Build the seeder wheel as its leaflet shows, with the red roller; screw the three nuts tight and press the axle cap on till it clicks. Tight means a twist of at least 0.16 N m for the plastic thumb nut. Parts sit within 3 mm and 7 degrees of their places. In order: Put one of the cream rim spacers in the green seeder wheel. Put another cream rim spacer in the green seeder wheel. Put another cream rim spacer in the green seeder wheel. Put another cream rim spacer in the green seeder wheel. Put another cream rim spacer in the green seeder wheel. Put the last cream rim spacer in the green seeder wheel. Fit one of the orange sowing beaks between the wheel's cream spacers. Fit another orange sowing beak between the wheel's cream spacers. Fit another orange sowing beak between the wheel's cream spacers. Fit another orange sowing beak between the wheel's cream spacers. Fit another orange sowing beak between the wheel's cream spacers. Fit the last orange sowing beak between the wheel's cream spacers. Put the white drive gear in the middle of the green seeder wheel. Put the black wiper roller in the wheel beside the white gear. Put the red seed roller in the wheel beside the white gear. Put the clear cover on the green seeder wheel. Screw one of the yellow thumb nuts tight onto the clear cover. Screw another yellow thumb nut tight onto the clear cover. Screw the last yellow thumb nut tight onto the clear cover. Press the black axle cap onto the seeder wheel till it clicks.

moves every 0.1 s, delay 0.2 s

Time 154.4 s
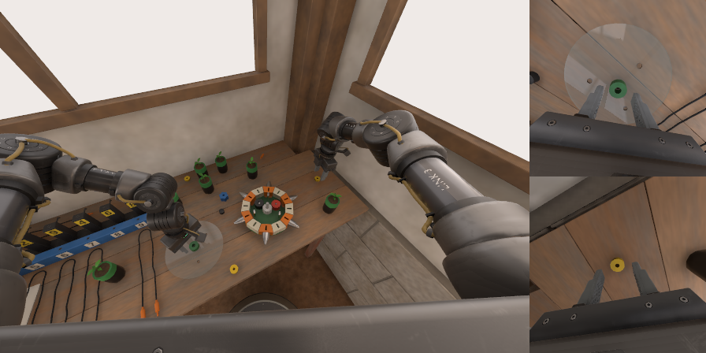C549 R565661390500600500528500404050e573562334 L432663309500600500444500417050e380561313 E497550

L500511500
L500504500
hold
hold
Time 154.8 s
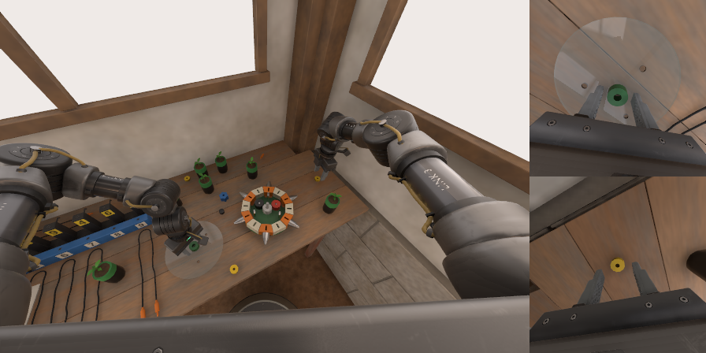C549 R565661390500600500528500404050e573562334 L432669309500600500444500417050e381566312 E497550

L500500500500500500460
L500500500500500500460
L500500500500500500460
L500500500500500500464
hold
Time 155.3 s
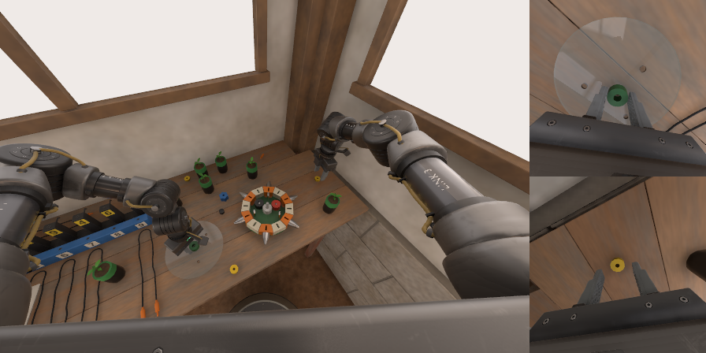C549 R565661390500600500528500404050e573562334 L432669309500600500444500417033e381566312 E497550

hold
L500494500
L500484500500499500500e500485503
L501469500500497500500
L501453500500494500500
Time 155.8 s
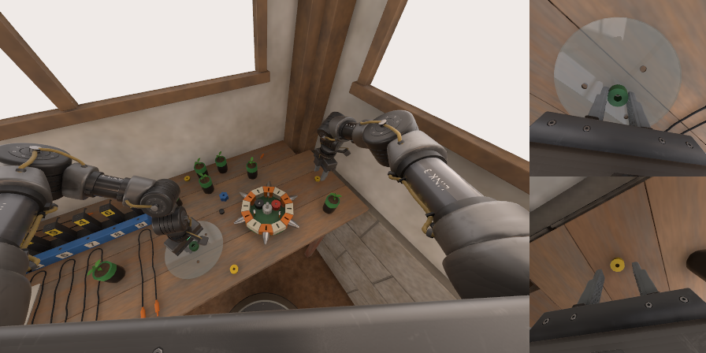C549 R565661390500600500528500404050e573562334 L432667309500600500444500417032e381566312 E497550

L507443503500491500500
L518442509500489500500
L534455517499489500500e531461519
L549474526499489500500e550474526
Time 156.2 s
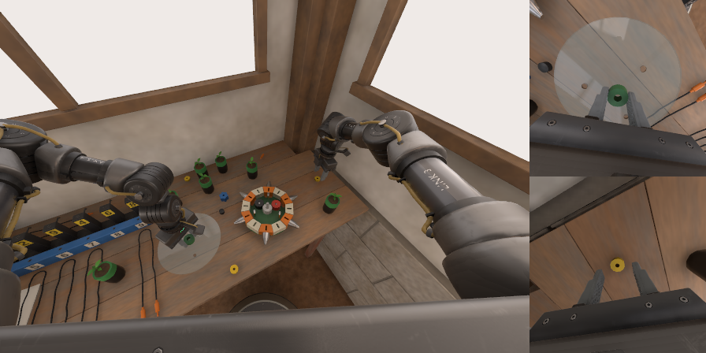C549 R565661390500600500528500404050e573563334 L434649310500600501452501412032e380553314 E497550

L560490531500489500500
L564497533500490500500
L563500532500490500500
L562499532500490500500
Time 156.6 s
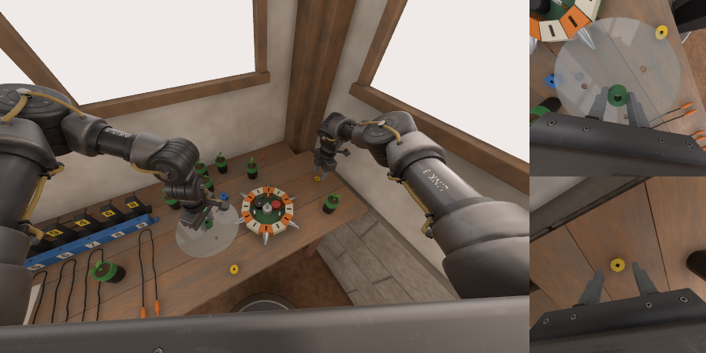C549 R565662390500600500528500404050e573563334 L453641319500600500466500406032e397543322 E497550

L562499531501490499500
L563499532501491499500e561501507
L561500531501491499500
L558501530501491500500
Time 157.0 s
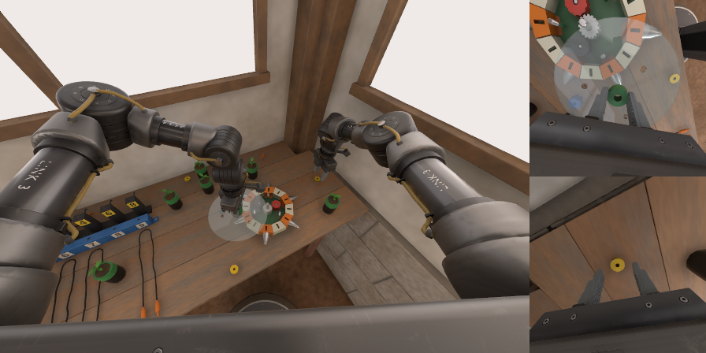C549 R565661390500600500528500404050e573563334 L478640332500600499479499402032e421545329 E497550

L547504524501492500500
L532509517501493500500
L516513509
L505513504
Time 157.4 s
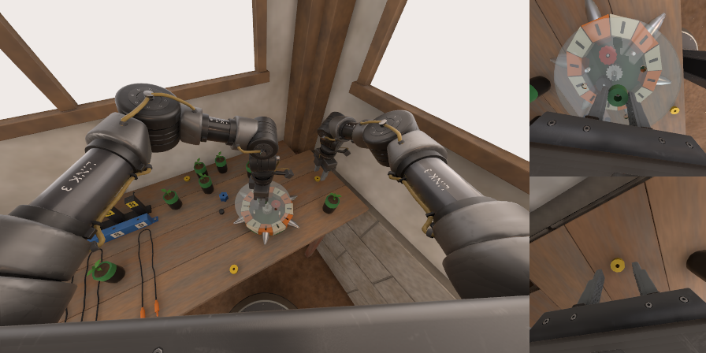C549 R565661390500600500528500404050e573562334 L499641343500600499490499400032e443546329 E497550

L500510501
hold
hold
hold
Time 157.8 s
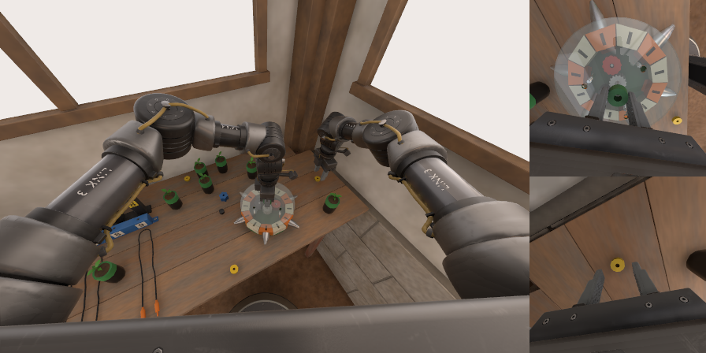C549 R565661390500600500528500404050e573562334 L502646344500600500493500400032e449550328 E497550

hold
hold
R499501500 L500500500
R499503500 L500503500
R499505499 L500505499
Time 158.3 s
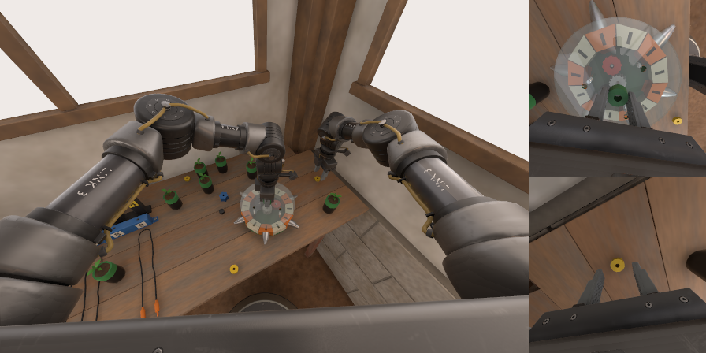C549 R565661390500600500528500404050e573562334 L502646344500600500493500400032e449550328 E497550

R499506499 L500506499
R499506500 L500505500
R499505500 L500505500
R500505500 L500505500
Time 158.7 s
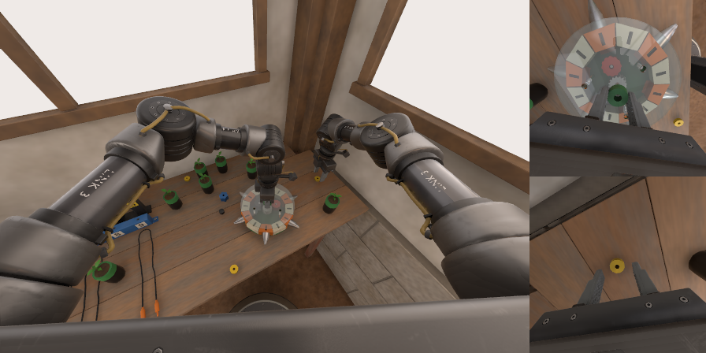C549 R565663390500600500528500404050e572564334 L502648344500600500493500400032e449552328 E497550

R500506500 L500505499
R500506500 L500505500
R499506500 L500505500
R500505500 L500506500
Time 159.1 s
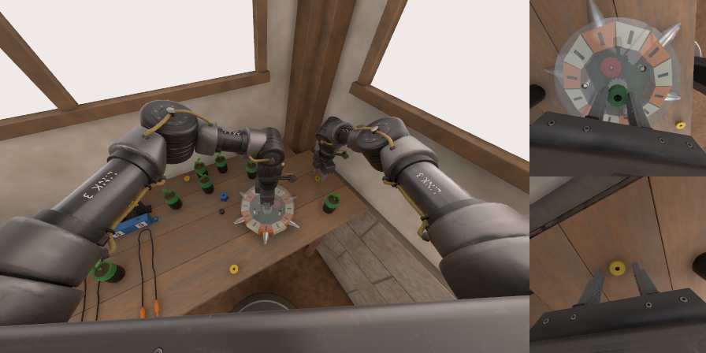C549 R565665390500600500528500404050e571566333 L502650344500600500493500400032e450553328 E497550

R500505500 L500506499
R500505500 L500505499
R500506499 L500505499
R500505499 L500505500
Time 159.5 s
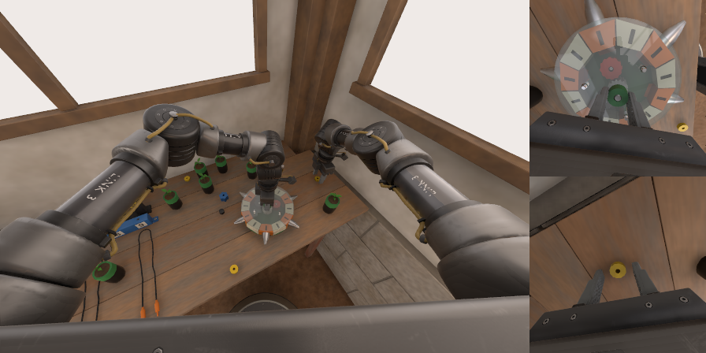C549 R565667390500600500528500404050e569569333 L502653344500600500493500400032e450555328 E497550

L500505500
L500503500
hold
hold
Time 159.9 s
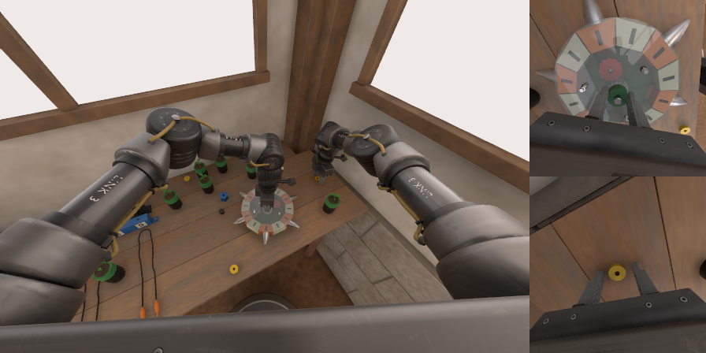C549 R565669390500600500528500404050e568570333 L502655344500600500493500400032e451557328 E497550

R500499500501499500460 L500501500500500500518
R500499500501499500460
R500500500500500500460
hold
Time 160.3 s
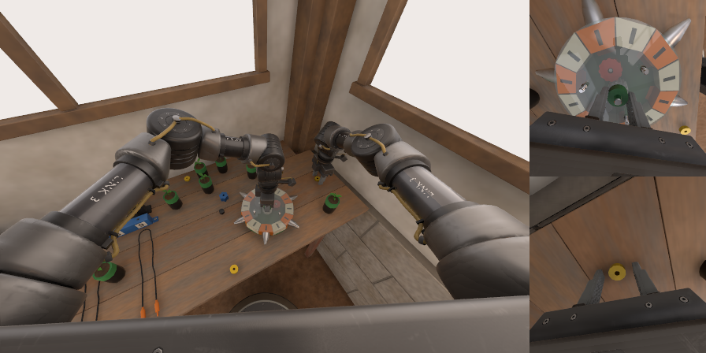C549 R565669390500600500529500404050e569570333 L502655344500600500493500400033e451557328 E497550

R500500500500500500464
R500499500
R500498500 L500498499
R500490500 L500491499500497500500
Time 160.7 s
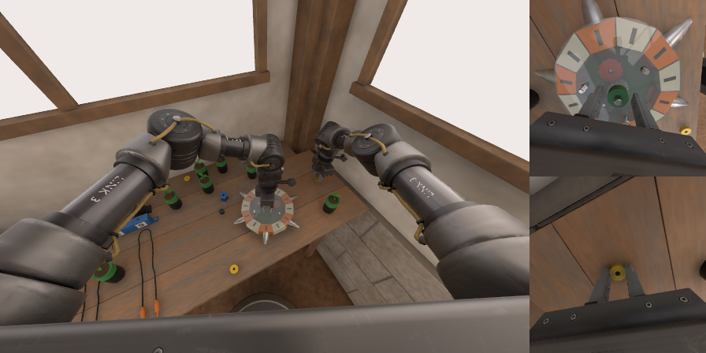C549 R565669390500600500529500404026e569570333 L502656344500600500493500400050e451557328 E497550

R500478500500498499500 L499481500500493500500
R499461499500494499500 L495467502500487499500e489477504
R497448498500490500500 L489457504500482499500
R484445491500486500500 L472461511500477498500
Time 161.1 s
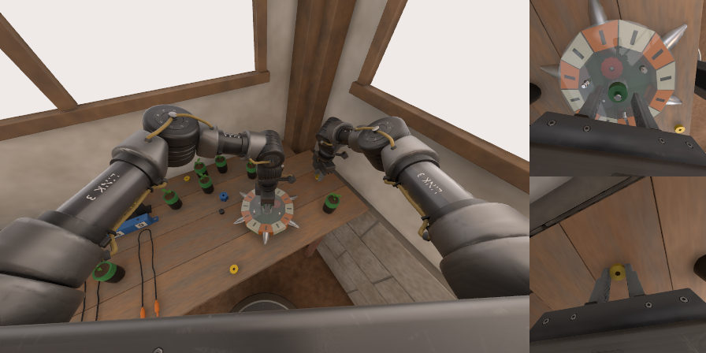C549 R565664390501600501531501405026e571566333 L502651344500600500499500400050e450556328 E497550

R467452482499483500500 L455474519500474497500
R449470474499482500500 L441488527501473496500
R439487470499483500500 L436496530502474496500
R434499467499484500500 L436500530502475496500
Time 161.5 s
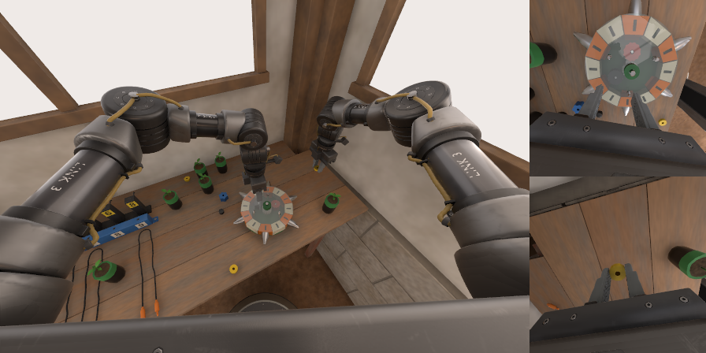C549 R556644386500600501549501413026e577547334 L489638350503600501530500405050e436547330 E497550

R435500466499485500500e483496503 L438500529502476496500e446501491
R437500466500485500500e468498502 L439500529502476496500e450500488
R437500466500486500500 L438499529503476497500
R437500468500486500500 L437500530504476497500
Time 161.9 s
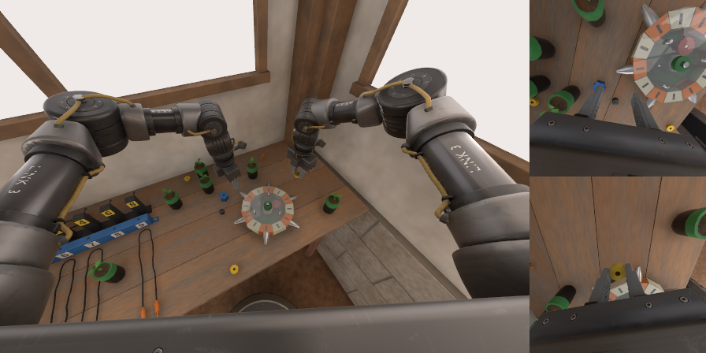C549 R532643373500600501566501425026e571542334 L465637362508600505560500420050e414548328 E497550

R441502470499486500500 L436500531504476497500
R456508477499488500500 L436500531504476497500
R472512485500491500500 L437499531504476498500
R488514493 L439499530504476499500e481501490
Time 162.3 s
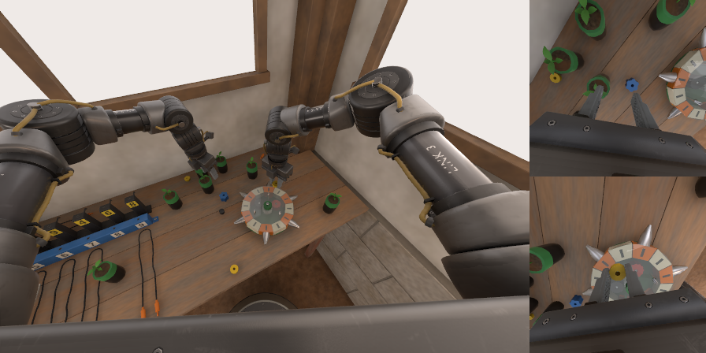C549 R508643361501600501580500439026e556541335 L440637374509599513583499444050e398549323 E497550

R496512498500498501500 L440499530504477499500e486502494
R500508500 L444501528504478499500e492503495
L450504524504480500500
L465506517503485500500
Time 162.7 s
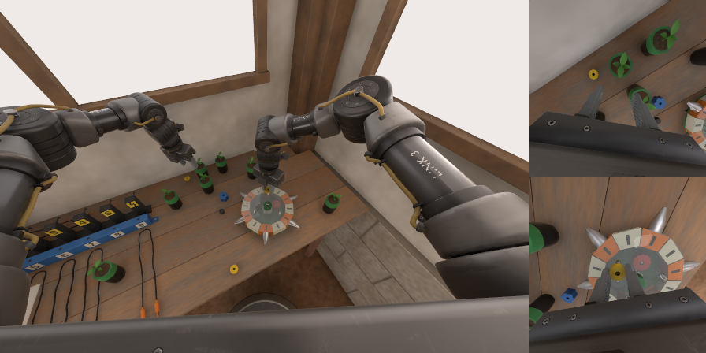C549 R503648359500600500583500444026e549545334 L415637386506598520596499473050e389550319 E497550

L479508510502489501500
L492506504
L499503501501498501500
R501500500 L500500500
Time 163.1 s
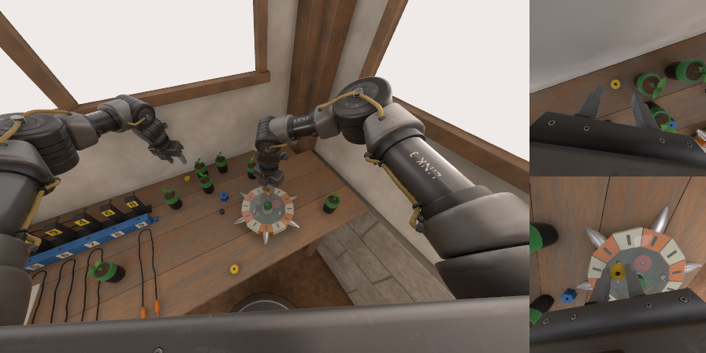C549 R503649359500600500583500444026e549546334 L403639392503597524600499492050e389553318 E497550

hold
hold
hold
hold
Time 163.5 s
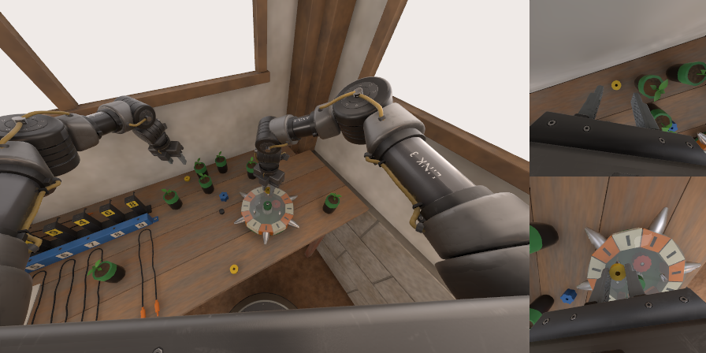C549 R503649359500600500583500444026e549546334 L402640392501597524600500494050e388554318 E497550

hold
hold
R500502499
R500504499
R500506499
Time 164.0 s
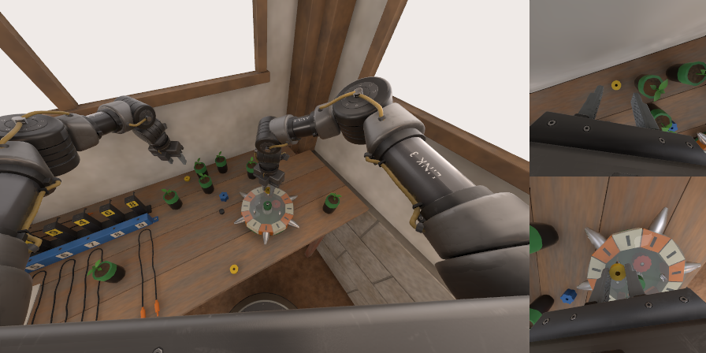C549 R503649359500600500583500444026e549546334 L402640392501597525600500494050e388554318 E497550

R500506500
R500506500
R500505500
R500505500
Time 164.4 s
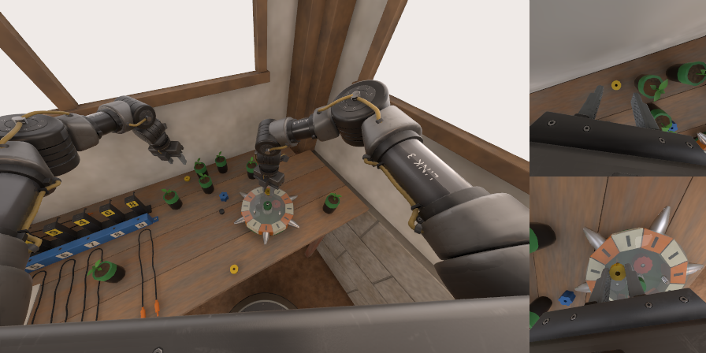C549 R503651359500600500583500444026e549547334 L402640392501597525600500494050e388554318 E497550

R500505500
hold
hold
R500500500
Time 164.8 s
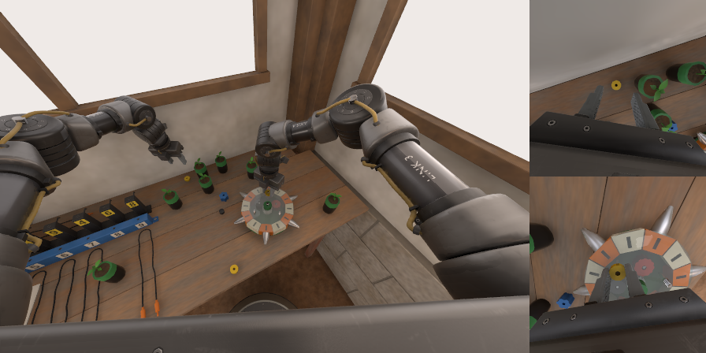C549 R503653359500600500583500444026e548549334 L402640392501597525600500494050e388554318 E497550

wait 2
R500500500500505500500
R500501500500514500500
R500501500500527500500
R500502500500540500500
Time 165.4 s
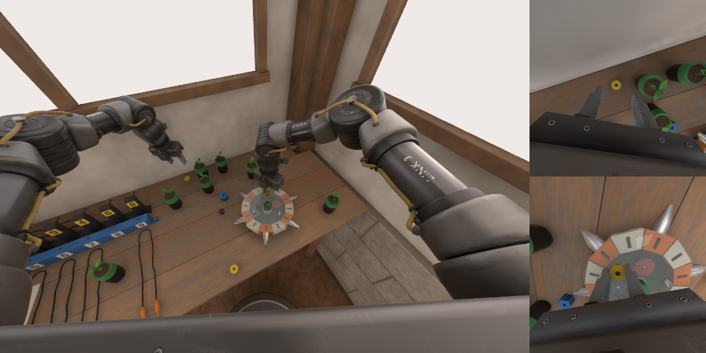C549 R503653359500600500581500441026e548549334 L402640392501597525600500494050e388554318 E497550

R500502500500550500500
R500501500500554500500
R500501500500555500500
R500501500500555500500
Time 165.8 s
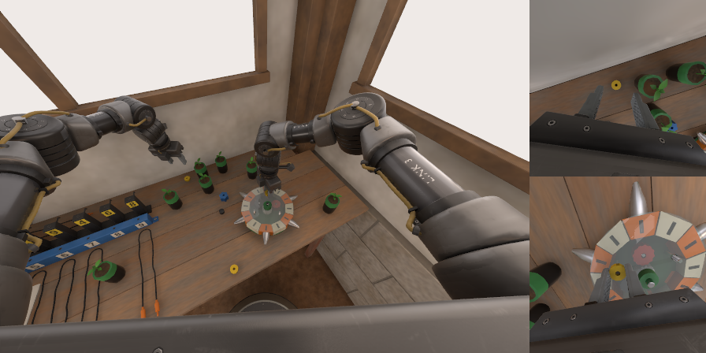C549 R503653359500600500537500407026e550553334 L402640392501597525600500494050e388554319 E497550

R500501500500555500500
R500501500500555500500
R500501500500555500500
R500501500500556500500
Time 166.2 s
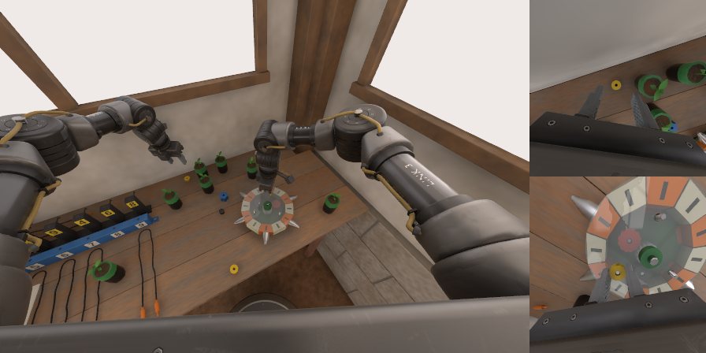C549 R503653359500600500464500407026e552559334 L402640392501597525600500494050e388554319 E497550

R500501500500555500500
R500501500500555500500
R500501500500555500500
R500501500500555500500
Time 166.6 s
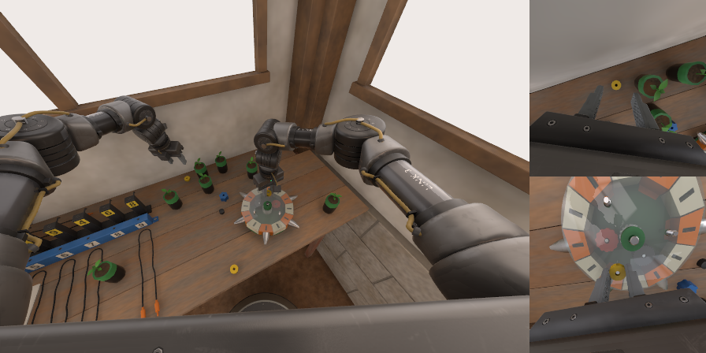C549 R503653359500600500410500456026e553564334 L402640392501597525600500494050e388554318 E497550

R500501500500555500500
R500501500500555500500
R500501500500554500500
R500502500500554500500
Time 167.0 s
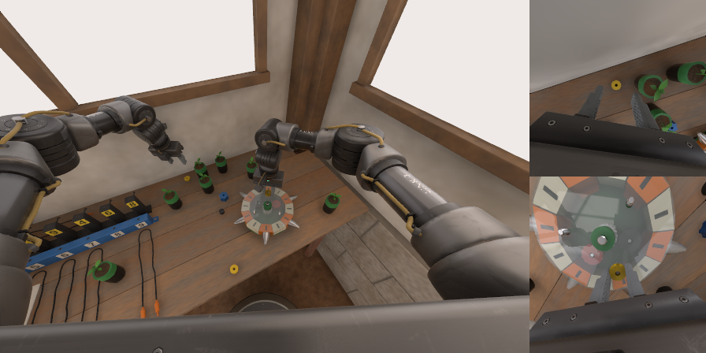C549 R503654359500600500405500530026e554569333 L402640392501597525600500494050e388554318 E497550

R500501500500555500500
R500501500500555500500
R500501500500555500500
R500502500500555500500
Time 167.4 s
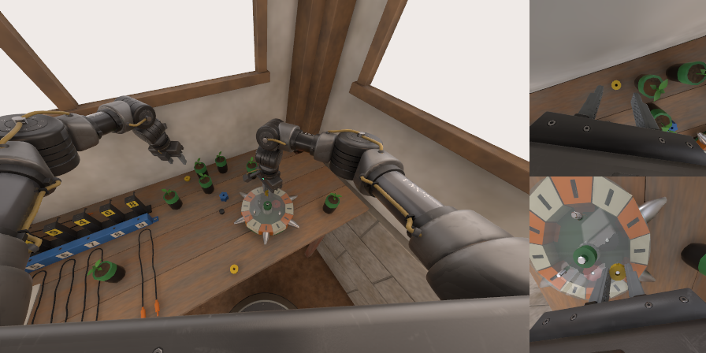C549 R503654359500600500450500587026e554573332 L402640392501597525600500494050e388554319 E497550

R500502500500555500500
R500501500500554500500
R500501500500554500500
R500502500500555500500
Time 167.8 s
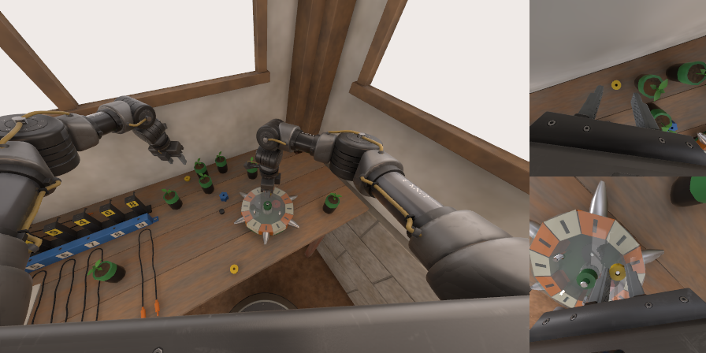C549 R503654359500600500522500597026e554573332 L402640392501597525600500494050e388554319 E497550

R500501500500555500500
R500501500500555500500
R500501500500553500500
R500501500500538500500
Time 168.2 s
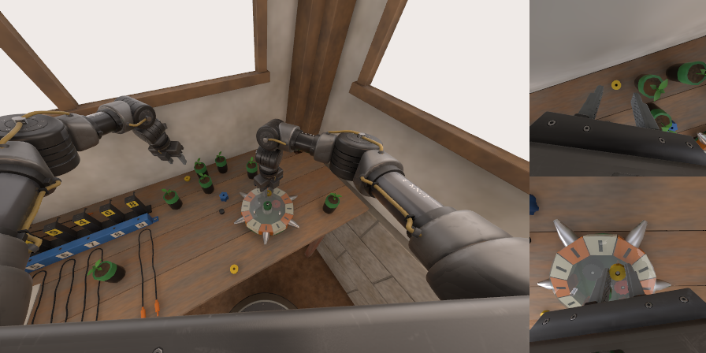C549 R503654359500600500583500556026e554573332 L402640392501597525600500494050e388554319 E497550

R500501500500518500500
hold
hold
R500501500500490500510e500487503
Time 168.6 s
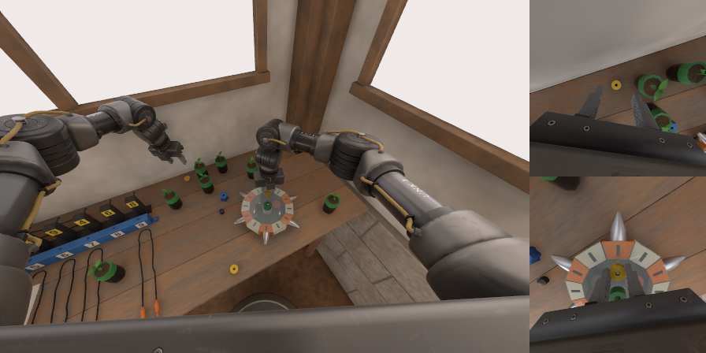C549 R503654359500600500599500516026e554573332 L402640392501597525600500494050e388554319 E497550

R500501500500478500500e499478505
R500501500500460500500e497466506
R500500499500446500500e493463506
R501499499500438500500
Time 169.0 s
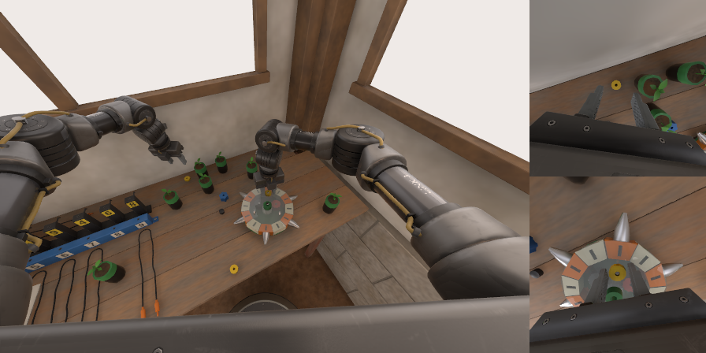C549 R503654359500600500594500534036e554569333 L402640392501597525600500494050e388554319 E497550

R501499499500436500500
R501499500500437500500
R500499500500437500500
R500500500500436500500
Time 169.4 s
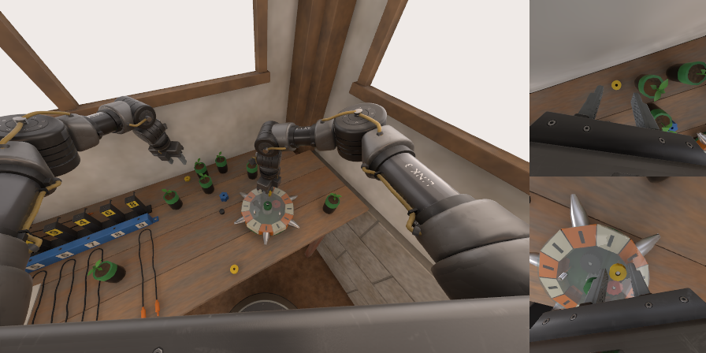C549 R503654359500600500538500592036e552558334 L402640392501597525600500494050e389554319 E497550

R500500500500437500500 L500500500
R500500500500437500500e490482499
R500499499500436500500e493487499
R500499500500436500500e496494500
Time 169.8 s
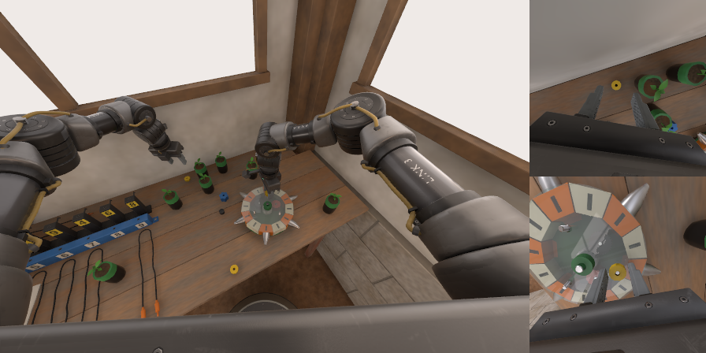C549 R503654359500600500455500589036e550553334 L402640392501597524600500494050e389554318 E497550

R500500500500437500500
R501500500500437500500e499498501
R500499500500437500500e501502500
R500500499500436500500e501502501
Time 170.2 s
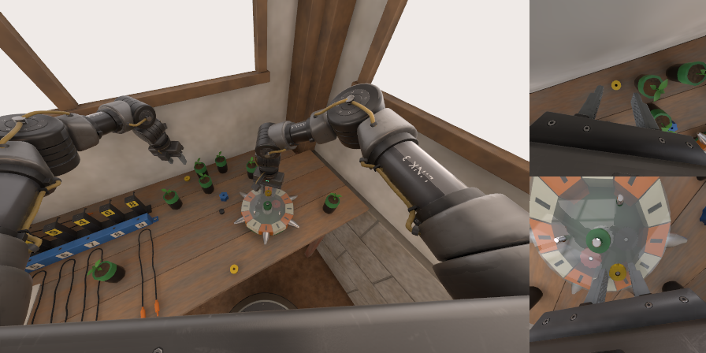C549 R503654359500600500403500523036e547549334 L402640392501597525600500494050e388554318 E497550

R500500500500437500500e500500501
R501500500500437500500e501501500
R500500500500436500500e500500501
R500499500500436501500e501497501
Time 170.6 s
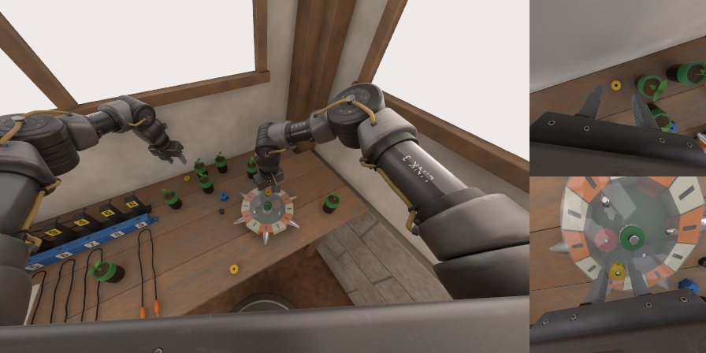C549 R503653359501600500419500441036e547547334 L402639392501597525600500494050e388553319 E497550

R500501499500437500500e500500501
R500501499500437500500e501503501
R499499500500437500500e500501500
R500499501500436500500e499497501
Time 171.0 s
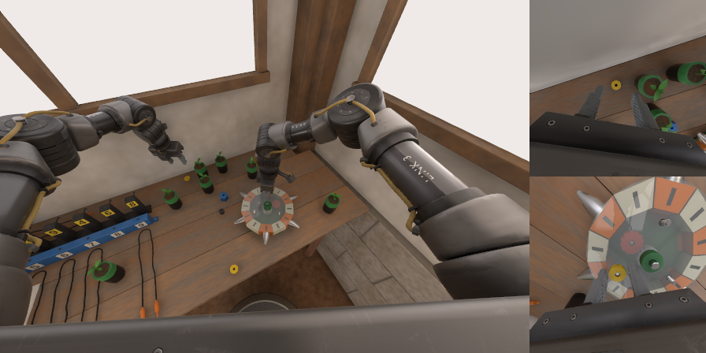C549 R503653359500600500493500400036e547548334 L402639392501597525600500494050e388553319 E497550

R501501500500440500500
R500500500500461500500
R500499500500483500500
hold
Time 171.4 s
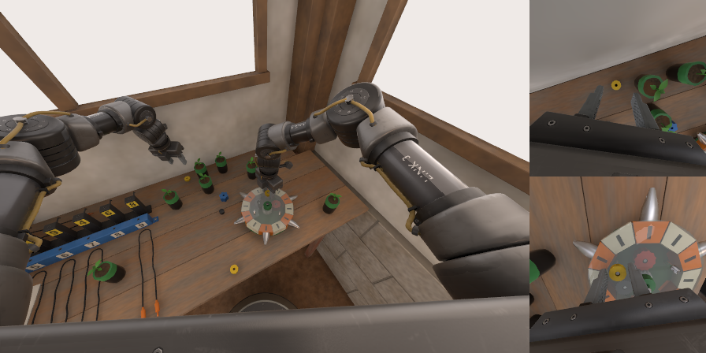C549 R503654359500600500569500427036e547548334 L402640392501597524600500494050e389554318 E497550

hold
hold
R501499500500510500464
R501499499500522500500
R501499499500539500500
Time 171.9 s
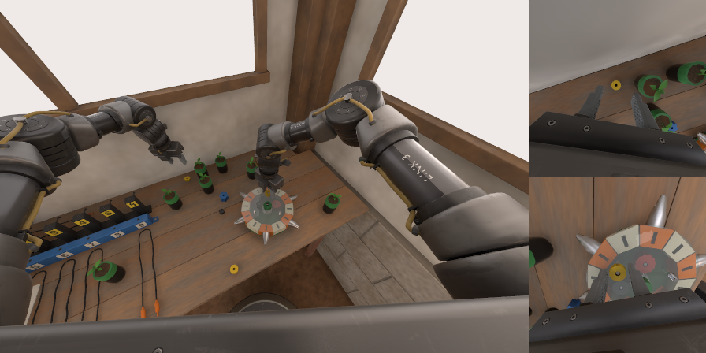C549 R503654359500600500573500432036e546547334 L402640392501597524600500494050e389554318 E497550

R500500500500553501500
R500500500500561501500
R500500500500563501500
R500500500500562500500
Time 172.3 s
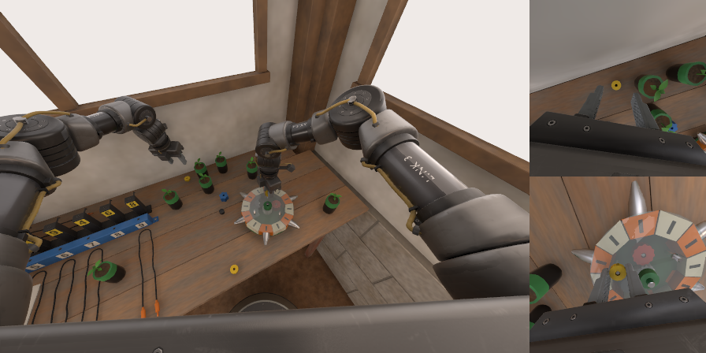C549 R503654358500600500534500406028e549550334 L402640392501597524600500494050e389554318 E497550

R500500500500563500500
R500500500500563500500
R500500500500563500500
R500500500500563500500e502508499
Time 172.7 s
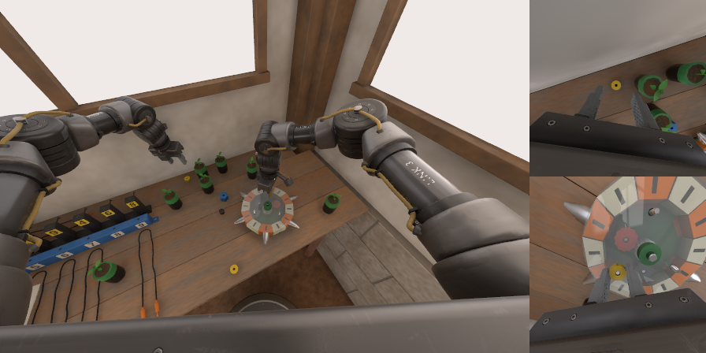C549 R503654358500600500452500412028e552557334 L402640392501597525600500494050e389554318 E497550

R500500500500563500500e501500499
R500500500500563500500e499498500
R500500500500563500500e499498500
R500500500500563500500e501498499
